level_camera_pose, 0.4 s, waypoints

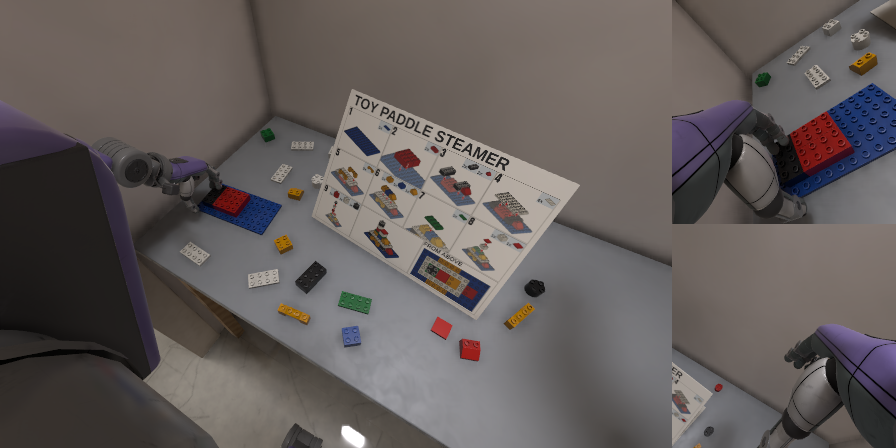R 381 14 203, 0 100 0, 50 0 87, 96, tips 15 -12 123, 21 106 124, 4 106 125, -13 107 122. L -310 563 473, -1 100 -1, -36 -1 -93, 64, tips 15 -10 125, 24 -90 125, 6 -88 127, -10 -40 66. Base. Head 30 55. Camera 613, 0 82 57, 100 0 0
R595503301500600500550500587096t500500500i500500500m500500500r500500500 L422641368499600499464499407064t500500500i500500500m500500500r500500500 B500500500 E500500

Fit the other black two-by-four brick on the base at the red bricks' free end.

L422636368499600499464499407081t500511500i500495501m500493499
